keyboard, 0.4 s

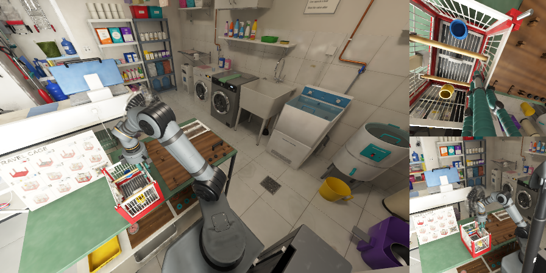R -328 652 436, 0 100 1, -20 -1 98, 21. Base. Camera 799, 0 66 75, 100 0 0

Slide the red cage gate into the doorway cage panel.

> z9
